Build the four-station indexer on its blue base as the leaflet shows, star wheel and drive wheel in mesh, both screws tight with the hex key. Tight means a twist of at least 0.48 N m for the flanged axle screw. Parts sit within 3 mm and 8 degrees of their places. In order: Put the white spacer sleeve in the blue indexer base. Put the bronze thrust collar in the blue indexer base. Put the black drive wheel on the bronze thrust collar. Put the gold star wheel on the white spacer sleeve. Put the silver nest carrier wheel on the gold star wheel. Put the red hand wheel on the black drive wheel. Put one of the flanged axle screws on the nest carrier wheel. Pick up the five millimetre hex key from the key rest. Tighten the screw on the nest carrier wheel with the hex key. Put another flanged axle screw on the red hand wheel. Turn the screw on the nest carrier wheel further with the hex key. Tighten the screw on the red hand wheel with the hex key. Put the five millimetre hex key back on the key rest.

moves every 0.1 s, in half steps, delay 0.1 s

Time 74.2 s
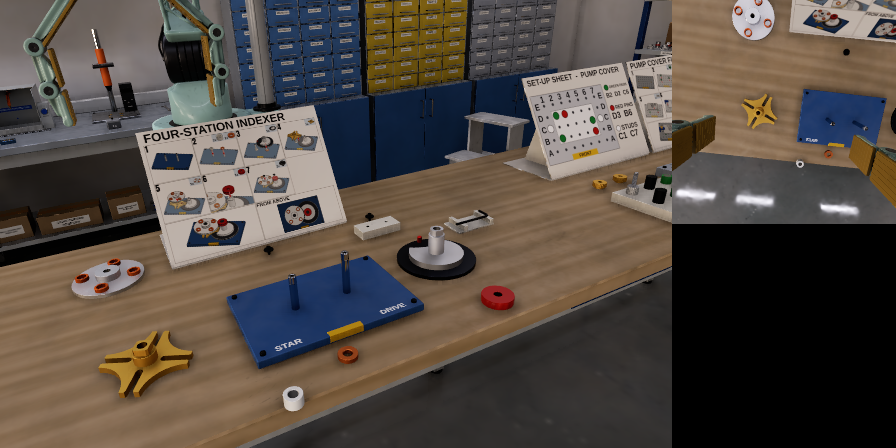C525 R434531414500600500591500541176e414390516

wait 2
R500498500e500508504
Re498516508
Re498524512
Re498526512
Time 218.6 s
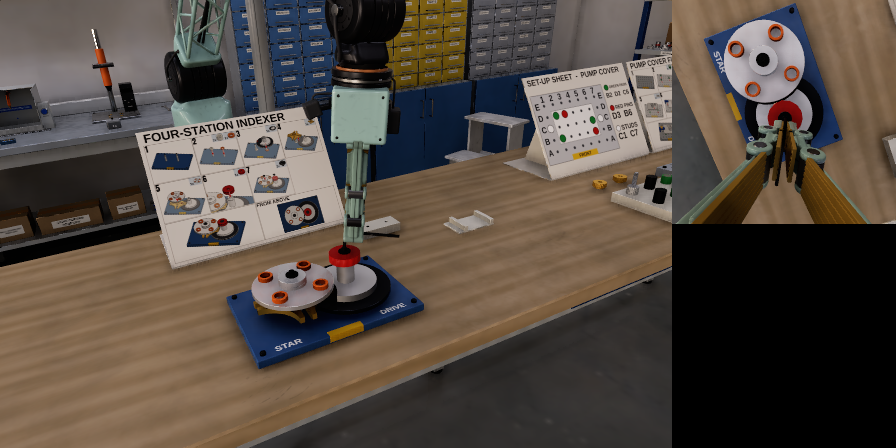C525 R503587433492600500505500600004e461425506

R498502500500504492500
R496502498500508490500
R496504496500518490500
R496504496500530494500
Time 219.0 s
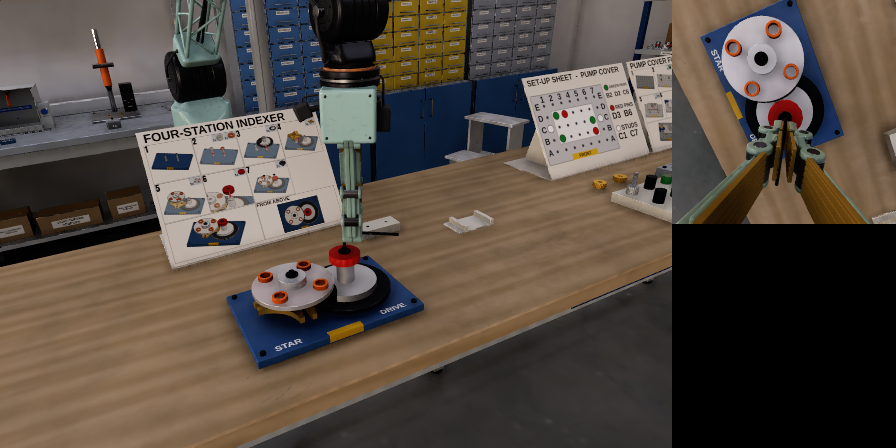C525 R502587432499600500509500600004e458423506

R498504494500538498500
R498506494500542502500
R498506494498546502500
R498504494498546500500
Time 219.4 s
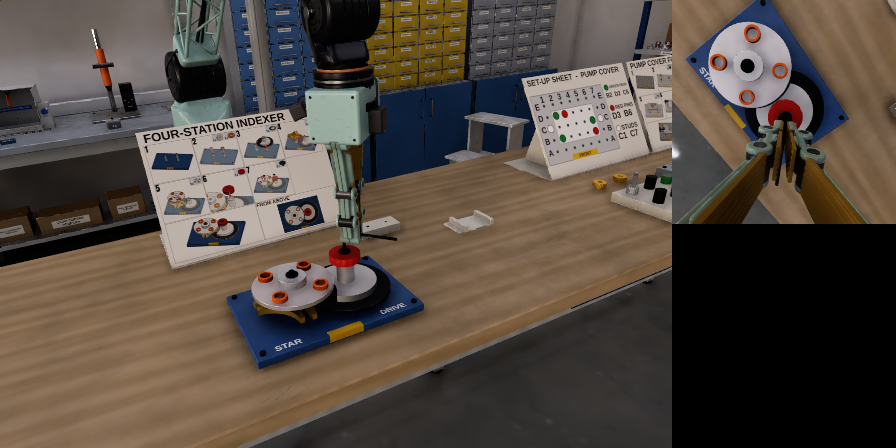C525 R502587431500600501536499593004e456423505

R496504494498546498500
R496504494500546498500
R496504494500546500500
R496504496500546502500
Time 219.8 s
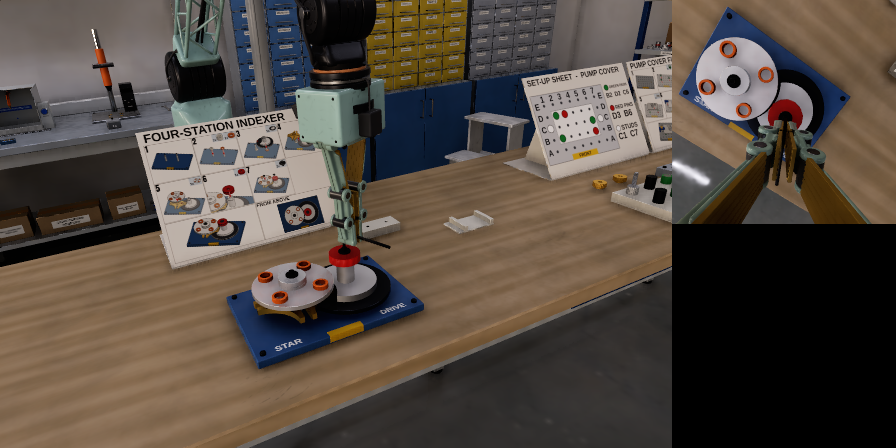C525 R501587430501600500564499577004e455423505

R496504496498542502500
R496504496498538502500
R496504498500530500500
R498504498500520500500
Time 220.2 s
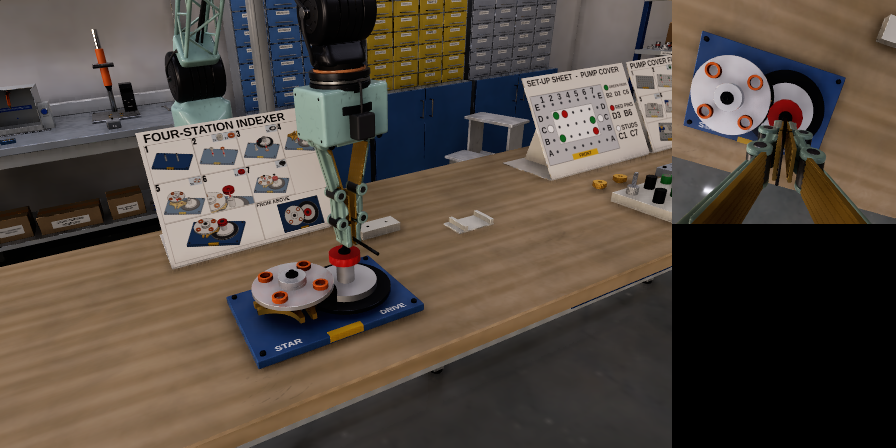C525 R501587430500600500584500555004e455423505

R498504500500510500500
R500504500
hold
hold
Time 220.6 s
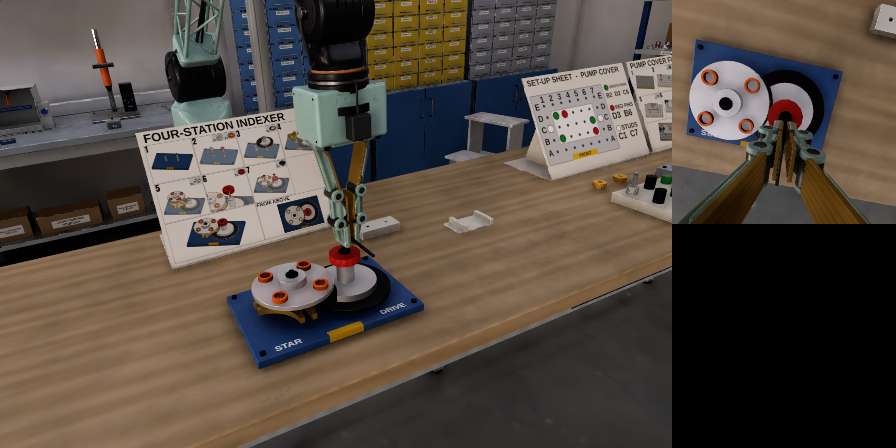C525 R500587429500600500587500549004e455423504

R500504500500506500500
R498504500500514500500
R496504498500526500500
R496504498500536500500
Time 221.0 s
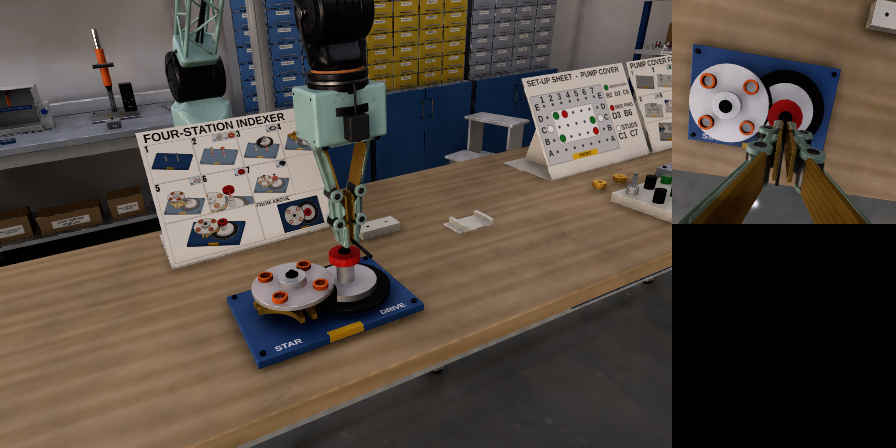C525 R500587429501600500590499543004e455423504

R494504498500542502500
R494504498498546502500
R494504498498546502500
R494504500500542500500
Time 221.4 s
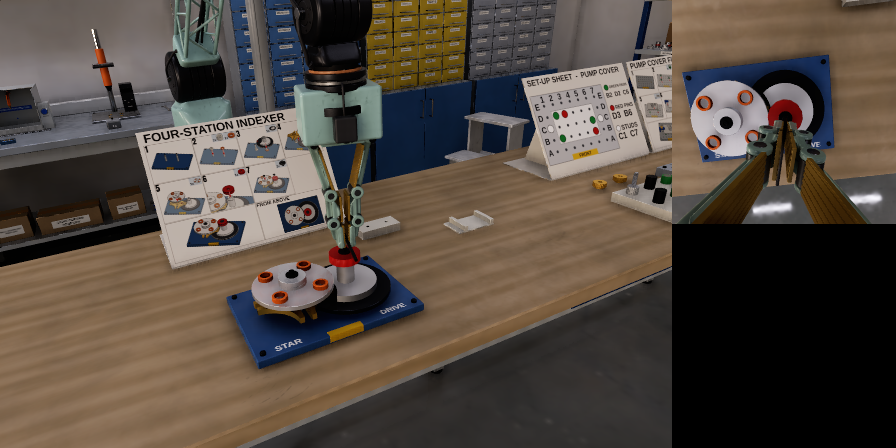C525 R499587429500600500599500515004e455423504

R496506500502534500500
R498506500502524500500
R498506500500514500500
hold
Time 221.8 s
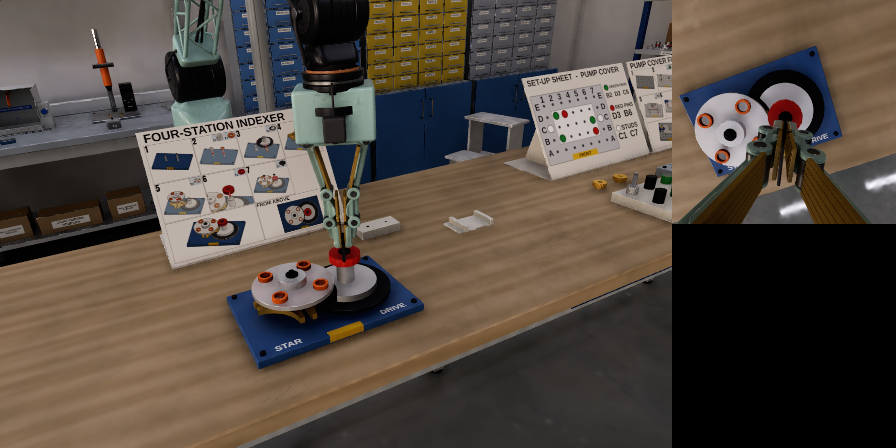C525 R498587429500600500600500496004e454422504

hold
R500506500502510500500
R498506500502516500500
R498506500500524500500
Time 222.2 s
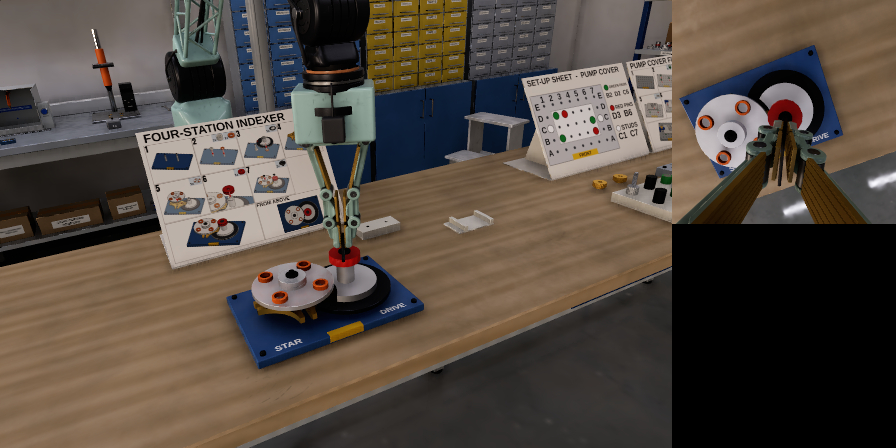C525 R498587429500600500600500493005e454422504

R496506500500530500500
R496506500500528500500
R496506500502520500500
R496506500502514500500
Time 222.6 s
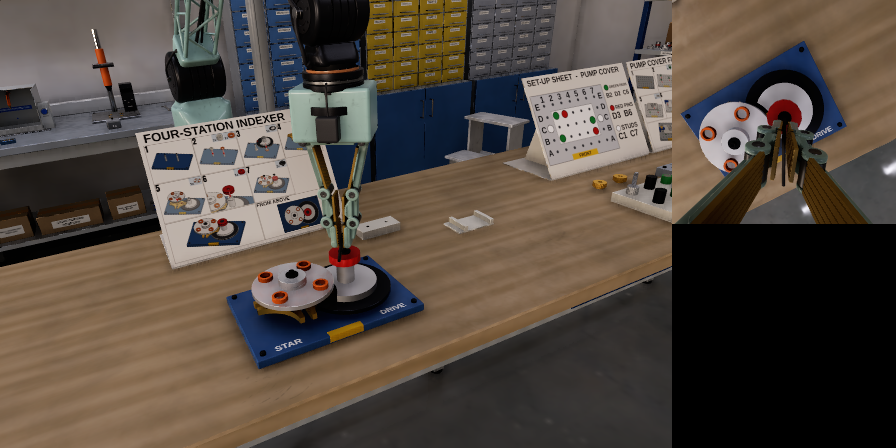C525 R498587429500600499598500479007e454422505

hold
hold
R498506500500494500500
R500506500500484500500
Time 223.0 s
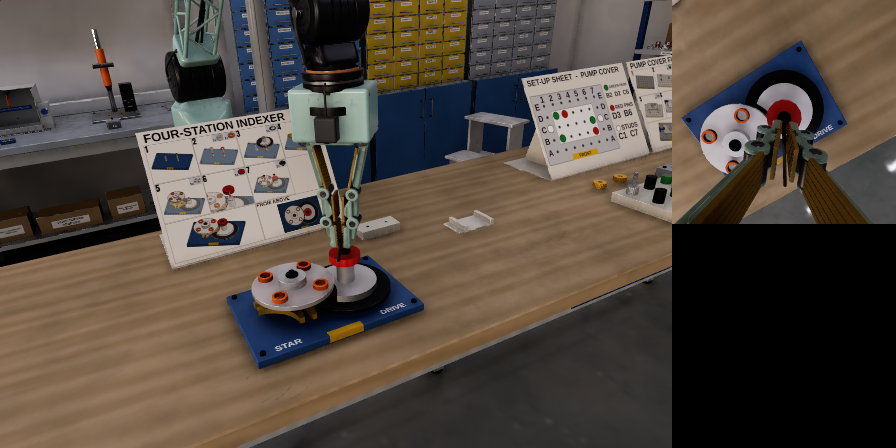C525 R498587429500600500597500477008e454422504

R500506498500476500500
R502504498500472500500
R504504498500470498500
R504504498500470500500
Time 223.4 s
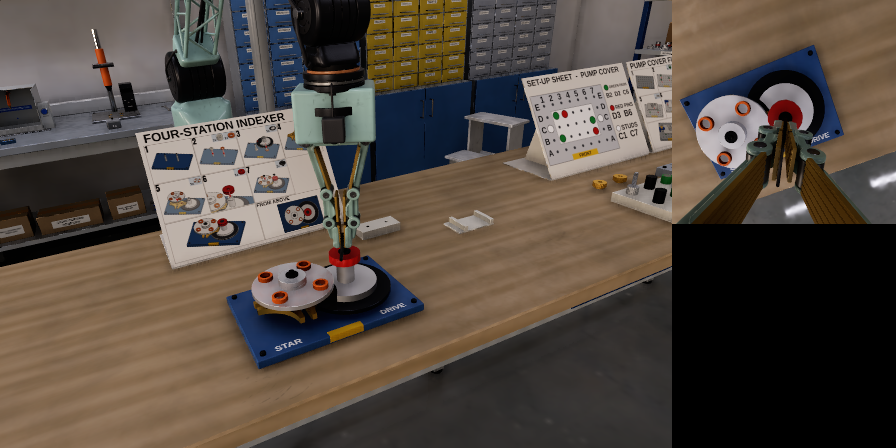C525 R498587429500600500600500496004e454423504

R502502498500478500500
R502500498500488500510
hold
hold
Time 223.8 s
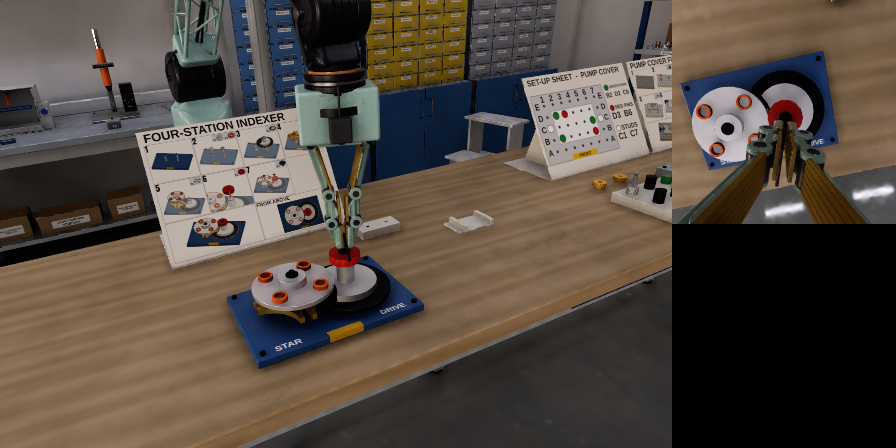C525 R499587429500600500600500509010e454423504

hold
hold
hold
R500500498504500498500
R500500494510502496500
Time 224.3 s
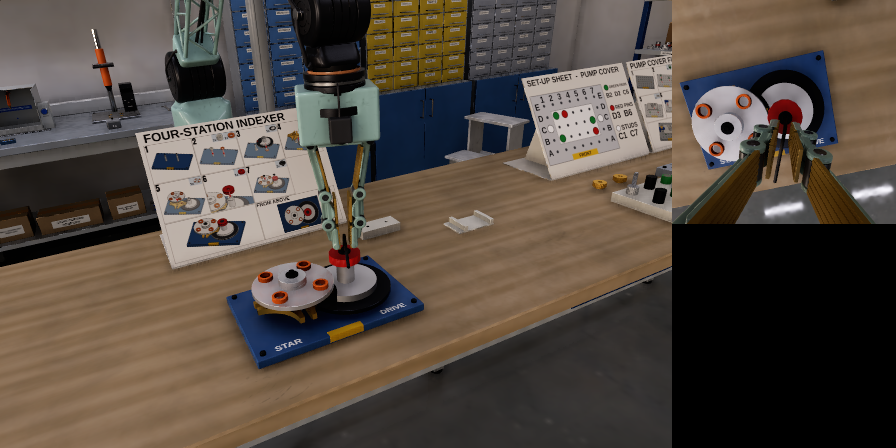C525 R499587429500600500600500509016e454423504

R498500486516504490500
R498498482520506482500
R498498482518506472500
R498498482513506464500
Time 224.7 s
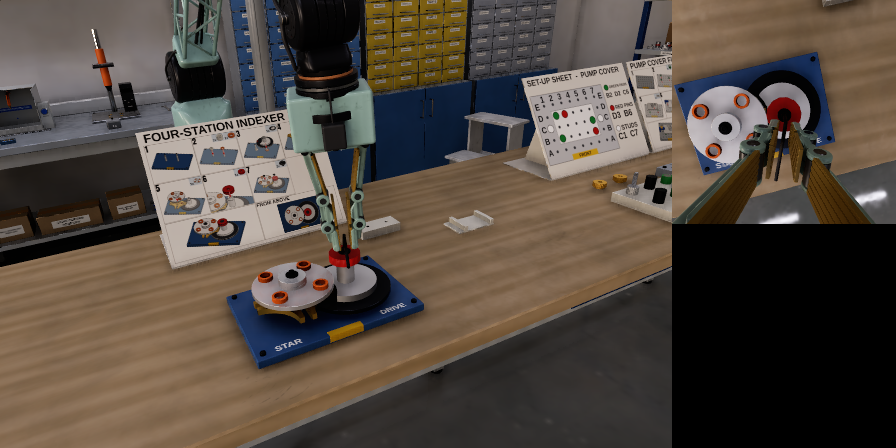C525 R499587427506599509600493507016e451426499

R494496486509506458500
R494498490505506454500
R494500494503508454500
R494502498503508454500
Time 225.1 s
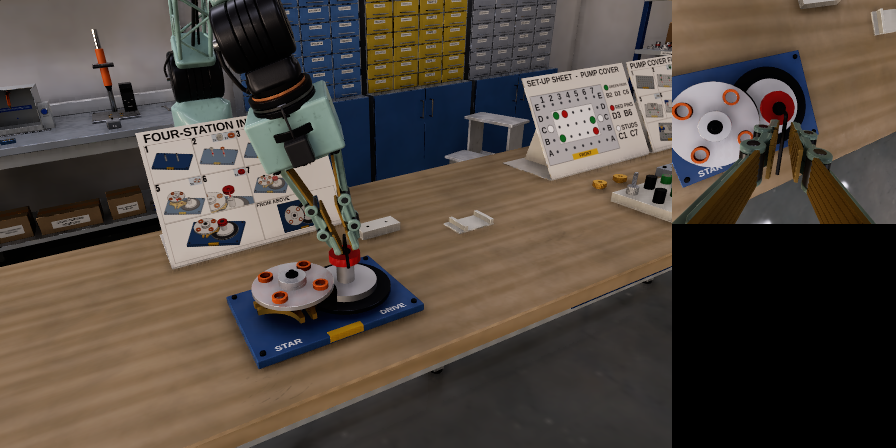C525 R498586424532594515595468502016e440427492

R494502498503506454500
R494504500503506452500
R494504500503506452500
R494504500503506454500
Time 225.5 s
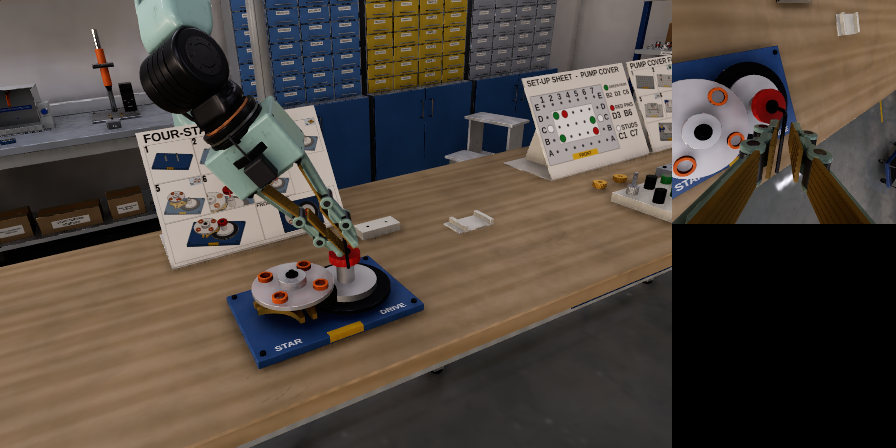C525 R497587424558580515581441497016e428430486

R494502498503506456500
R496504498503506460500
R496504500502504470500
R498502500502502478484
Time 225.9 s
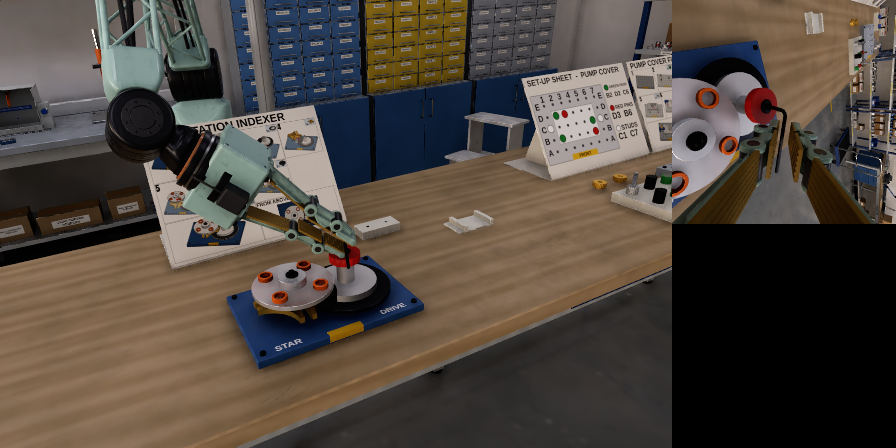C525 R496587423579560513561421493016e419438476

hold
hold
R500500502500500498500
hold
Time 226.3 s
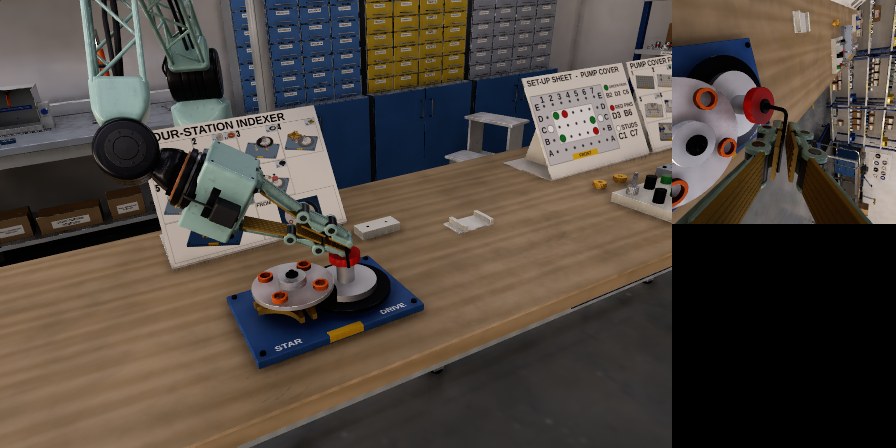C525 R496588423584552513553416492005e416442473

hold
hold
hold
R502492504502500502500
R508484508504502504500
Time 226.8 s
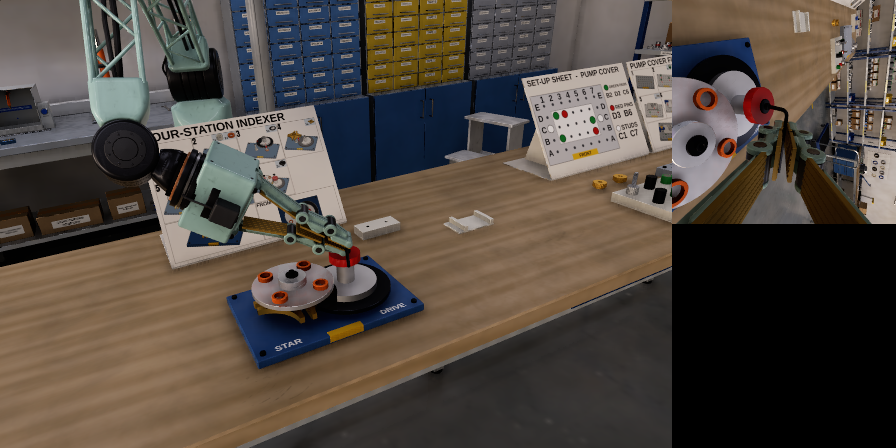C525 R496588423585552512553416492004e416442473

R522482522508504510500
R539490535514506518500
R559504553522508530500
R573516565529510538500
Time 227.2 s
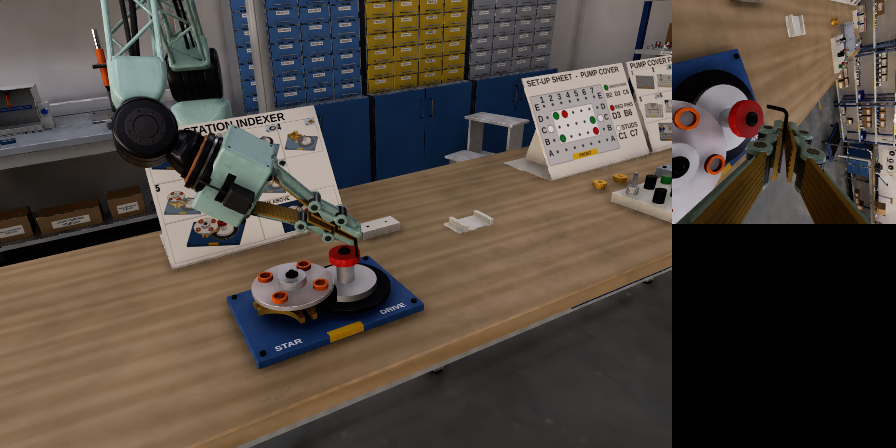C525 R501585429581558514559421483004e420437477

R581524573531512542500
R581526573529514542500
R577524571525514542500
R575524569525514540500
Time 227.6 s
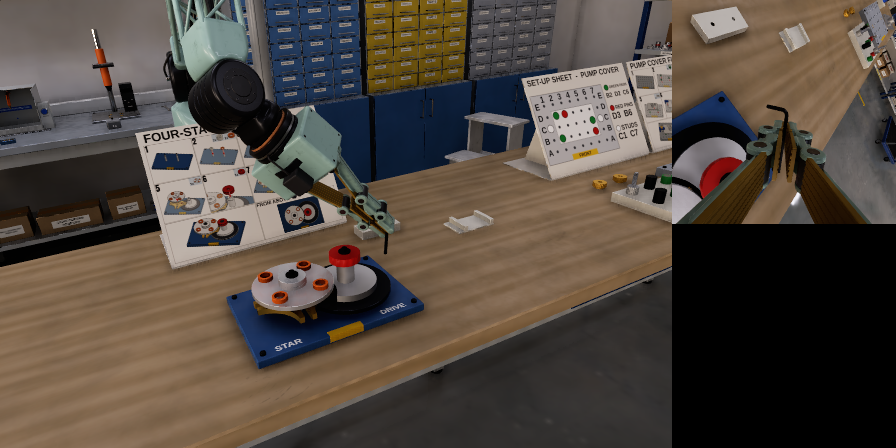C525 R517590443564574521575446462004e437431487

R571522567523516538500
R569522565521516538500
R569522563519518538500
R569524563519518538500
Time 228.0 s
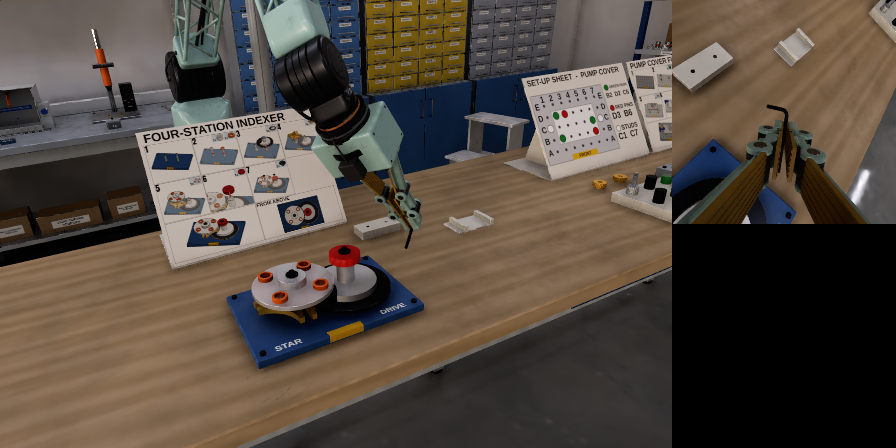C525 R532595457545585528581475447004e455430496

R571524565517518538500
R573524565517518538500
R573524567515520540500
R575524569515520542500
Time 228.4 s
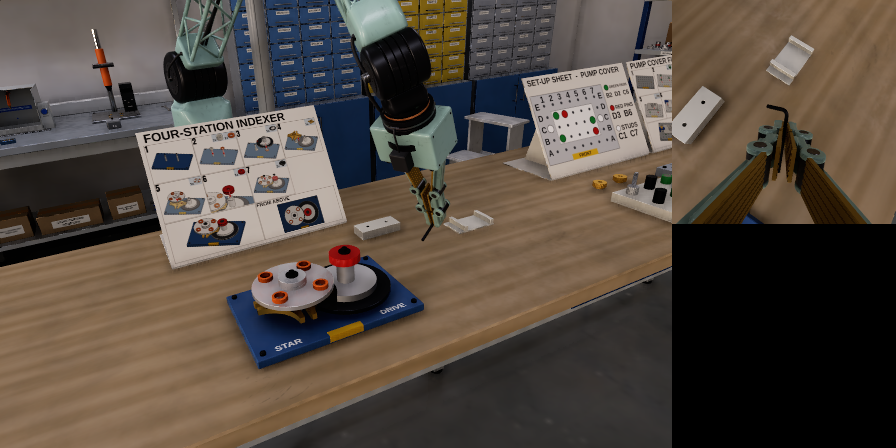C525 R547600470524591534576504435004e473435503

R579526573513522542500
R581526575513522544500
R581528575511522544500
R577528573509522544500
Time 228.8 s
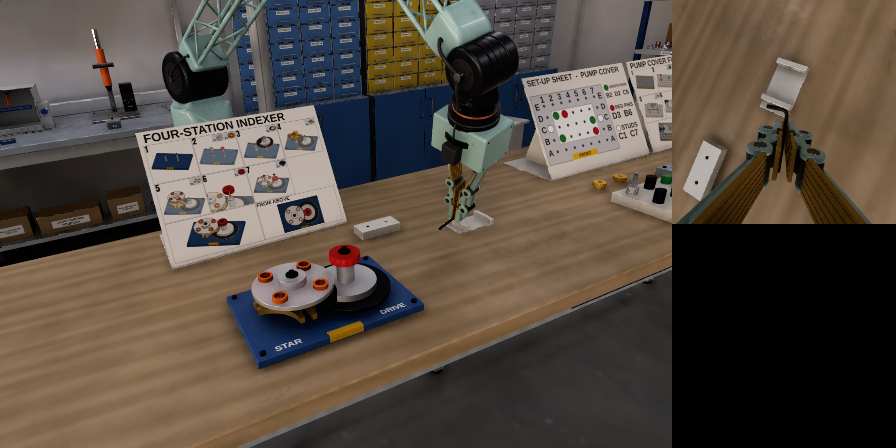C525 R563605485500592540560532426004e494446510

R573528567507520540500
R559526553506516532500
R541522539504512522500
R520516522504508510500
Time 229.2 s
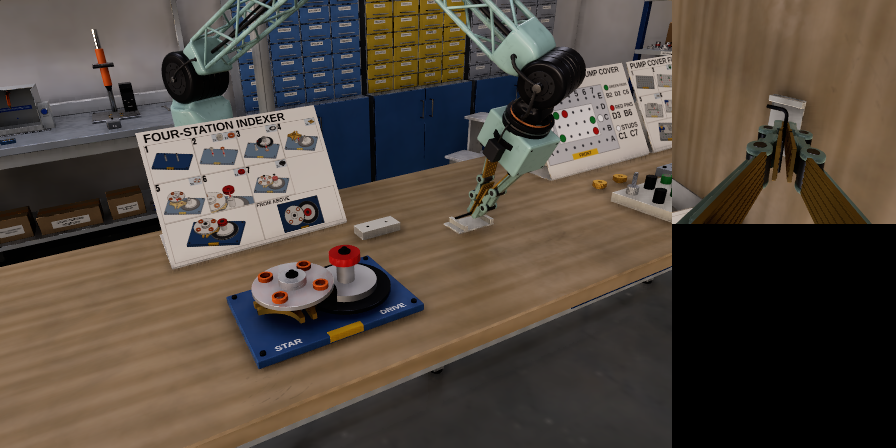C525 R576610498480588543539548421004e514464516

R506510508
hold
R500502498
hold
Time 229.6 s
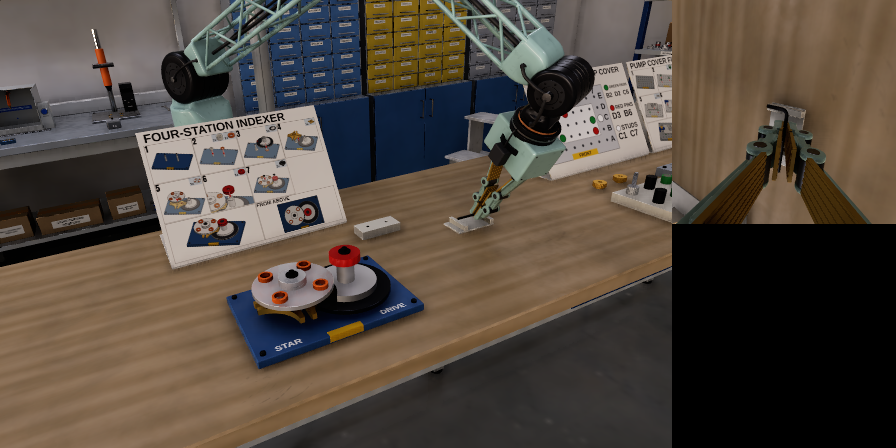C525 R578612499479587545536550421004e517469516

hold
R500502500
R498504500
R498508500
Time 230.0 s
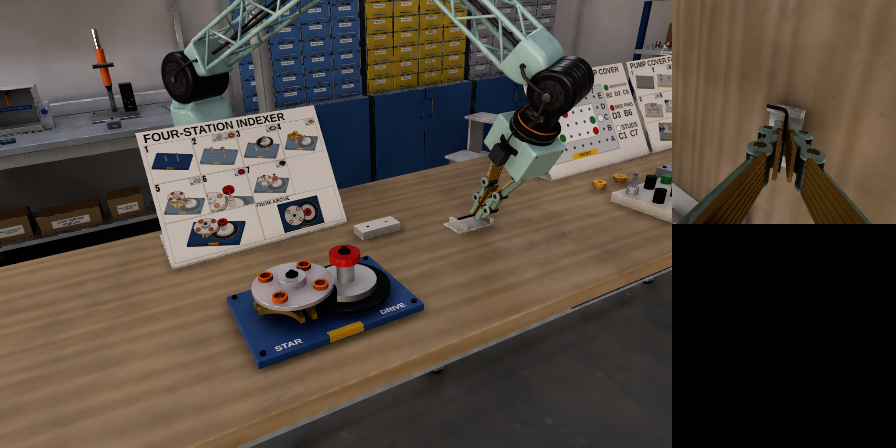C525 R578612499479587545536550421004e517469516

R498508500
R498510500
R498510498
R498510498
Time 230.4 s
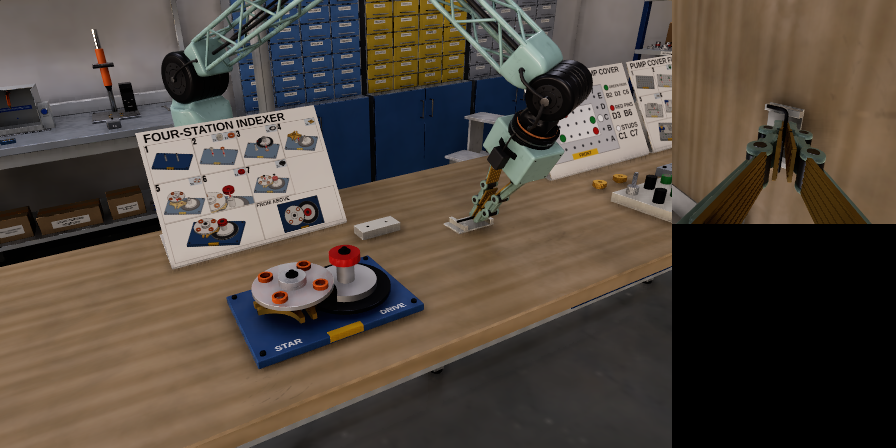C525 R577614499479587545536550421004e517470516

R498506500500500500510
R500502500500500498507
R500500500
hold
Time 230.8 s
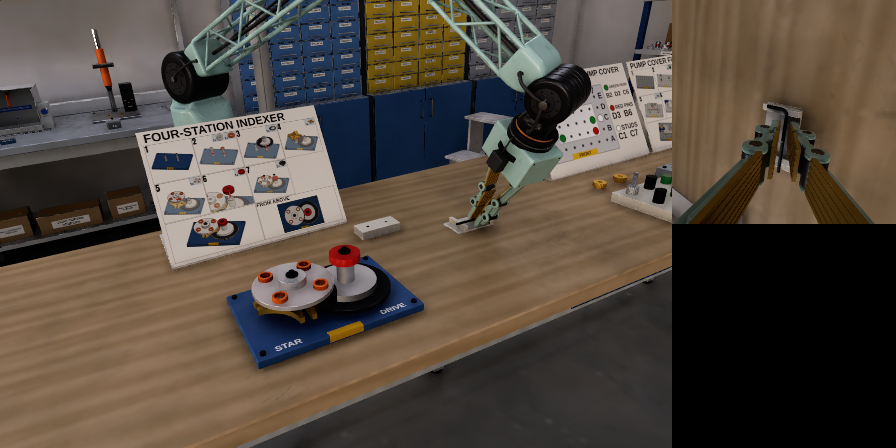C525 R577615499480587545536550421016e517471516

hold
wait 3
R502496498
R504490494
R504478488
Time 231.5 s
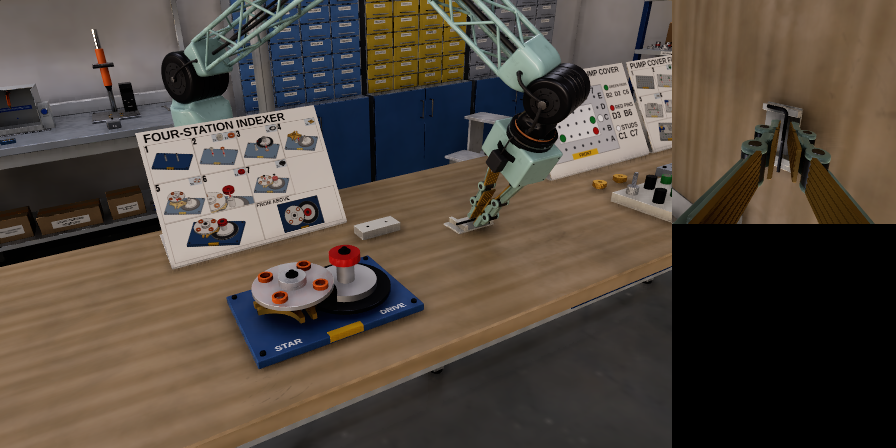C525 R577615499480587545536550421013e517470516

R506468486
R506456486
R506448488500500502540
R504434492500500502540
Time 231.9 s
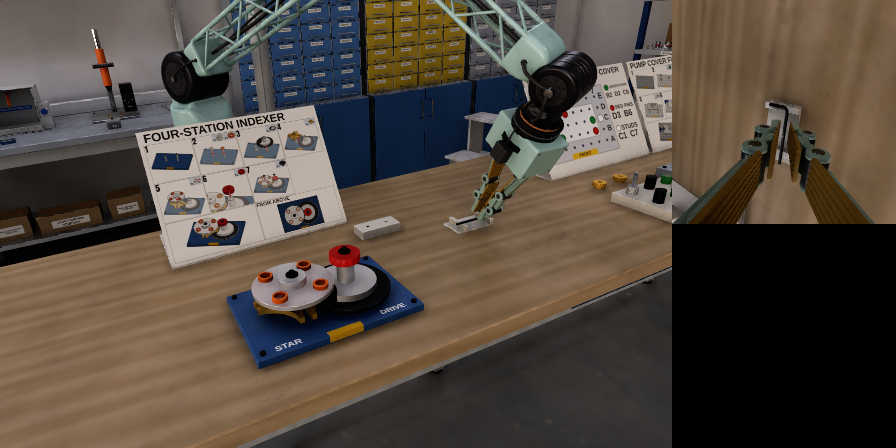C525 R578609496480587545537549421013e516468515

R504422496500500500540
R500418498500500500540
R500424500500500500540
R500444500502500502500
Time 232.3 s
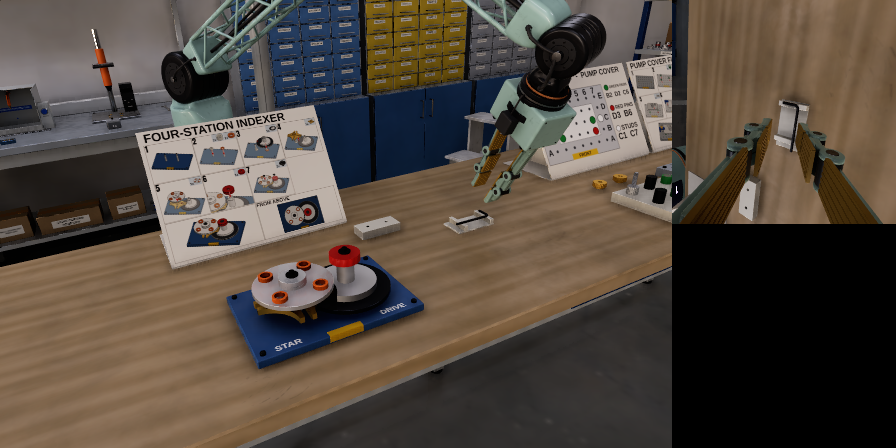C525 R579593495481587544536549421045e512461518

R500464502
R500486500
hold
R500500500
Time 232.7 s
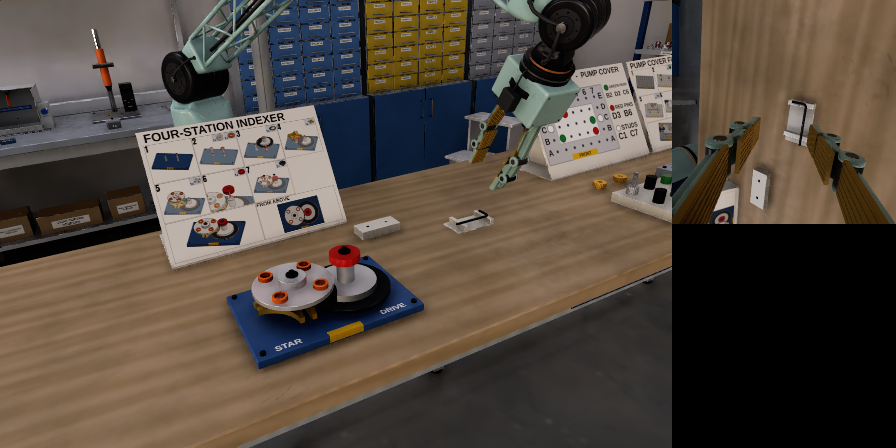C525 R579585495480587545536549421070e510457519

hold
hold
hold
hold
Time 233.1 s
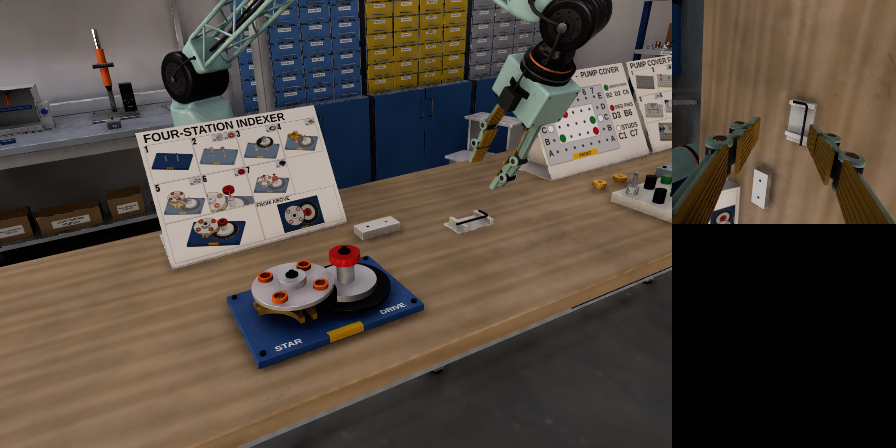C525 R579585495480587545536549421070e511457519

hold
hold
hold
hold
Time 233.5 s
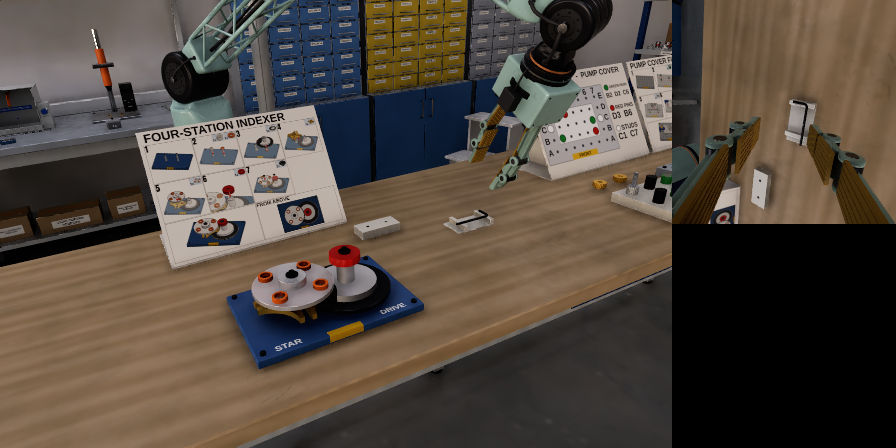C525 R579585495480587545536550421070e511457519

hold
hold
hold
hold
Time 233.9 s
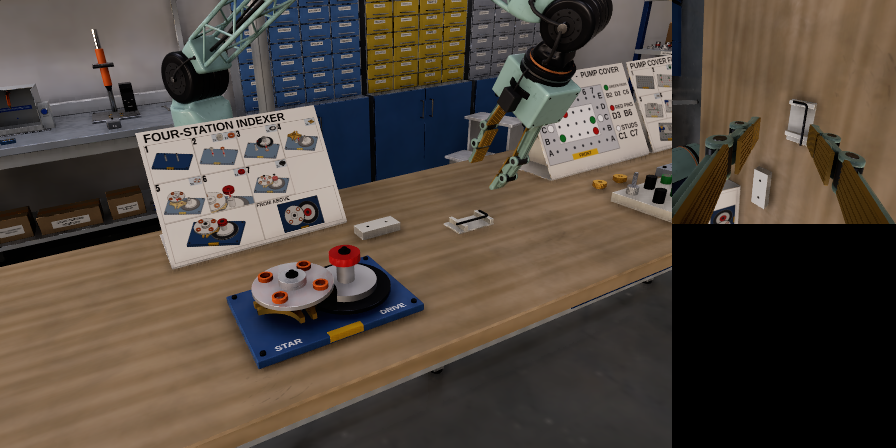C525 R579585495480587545536550421070e511457519

done
